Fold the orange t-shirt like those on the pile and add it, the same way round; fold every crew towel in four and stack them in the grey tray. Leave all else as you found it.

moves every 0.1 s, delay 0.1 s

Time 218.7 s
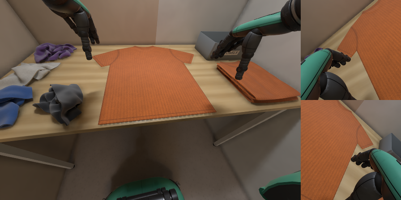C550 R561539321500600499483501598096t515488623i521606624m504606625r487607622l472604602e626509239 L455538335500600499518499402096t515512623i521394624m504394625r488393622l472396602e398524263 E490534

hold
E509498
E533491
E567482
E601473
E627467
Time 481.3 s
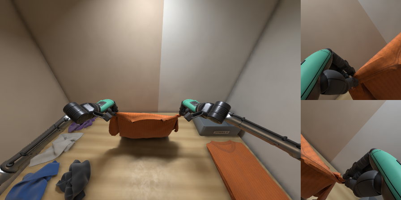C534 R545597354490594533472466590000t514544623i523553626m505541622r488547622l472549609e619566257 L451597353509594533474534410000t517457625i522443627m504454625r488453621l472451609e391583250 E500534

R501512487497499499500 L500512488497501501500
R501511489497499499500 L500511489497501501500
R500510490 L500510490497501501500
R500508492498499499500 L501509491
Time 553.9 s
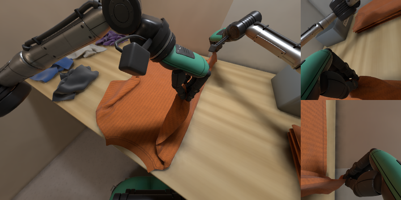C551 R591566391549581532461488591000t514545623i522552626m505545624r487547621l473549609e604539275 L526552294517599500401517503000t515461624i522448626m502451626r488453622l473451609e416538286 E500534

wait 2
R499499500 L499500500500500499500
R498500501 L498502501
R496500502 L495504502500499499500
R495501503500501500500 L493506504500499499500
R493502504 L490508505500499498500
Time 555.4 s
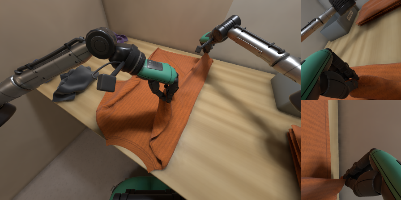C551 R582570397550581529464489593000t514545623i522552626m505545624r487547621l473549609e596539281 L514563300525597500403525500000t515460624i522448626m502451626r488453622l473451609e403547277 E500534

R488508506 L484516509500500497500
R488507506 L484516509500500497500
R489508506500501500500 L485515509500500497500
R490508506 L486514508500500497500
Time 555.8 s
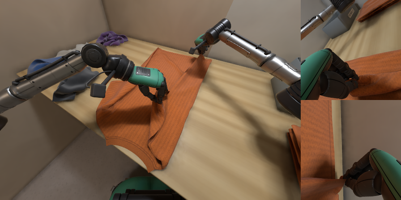C551 R577574400551581529465489593000t514545623i522552626m505545624r487547621l473549609e591540284 L507571304529596500404529499000t515460624i522448626m502451626r488453622l473451609e398551271 E500534

R490508506 L486513508500500497500
R491508505 L487511507500500496500
R492508504 L489510506500500496500
R494507503 L492508504500500497500
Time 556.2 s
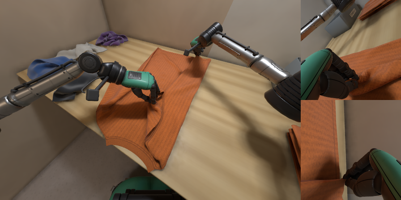C551 R573577402551581528466489593000t514545623i522552626m505545624r487547621l473549609e586541286 L502576308534594500406534499000t515460624i522448626m502451626r488453622l473451609e395554266 E500534

R495505502 L494506503500500498500
R496503501 L496503502
R498502501 L497502501500500499500
hold
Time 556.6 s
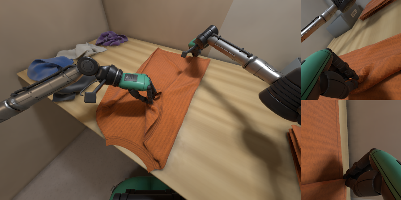C551 R571579403551581528466489593000t514545623i522552626m505545624r487547621l473549609e584542287 L500578309537593500407537499000t515460624i522448626m502451626r488453622l473451609e393556263 E500534

R500500500
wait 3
L499499501500500499500
L496499502
L493499504500501498500e496498497
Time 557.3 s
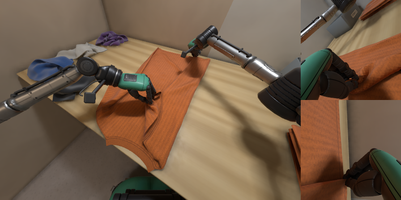C551 R571580403551581528466489593000t514545623i522552626m505545624r487547621l473549609e583542287 L500578309538593500407538499000t515460624i522448626m502451626r488453622l473451609e393556263 E500534

L491499504500501497500
L490499505500501496500
L489499505500501496500
L489499506500502496500
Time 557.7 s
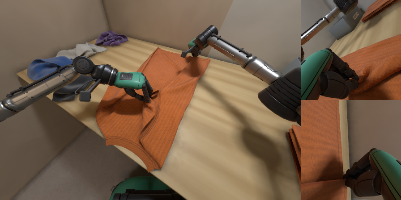C551 R571579403551581528466489593000t514545623i522552626m505545624r487547621l473549609e584542287 L497577311541591500409541500000t515460624i522448626m502451626r488453622l473451609e391556261 E500534

L490499506500502496500
L492499504500501497500
L495499502
L497499501
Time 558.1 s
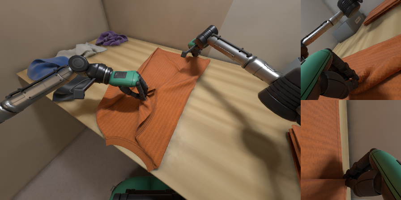C551 R571579403551581528466489593000t514545623i522552626m505545624r487547621l473549609e584542287 L493577313546589499411546502000t515460624i522448626m502451626r488453622l473451609e391557259 E500534

hold
hold
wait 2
L501499499
L502499498
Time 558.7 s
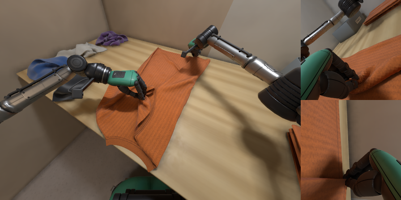C551 R571579403551581528466489593000t514545623i522552626m505545624r487547621l473549609e584542287 L492577313546589499411546502000t515460624i522448626m502451626r488453622l473451609e390557259 E500534

L504499497
L506499497500500501500
L508498496500500502500
L509497494500500502500
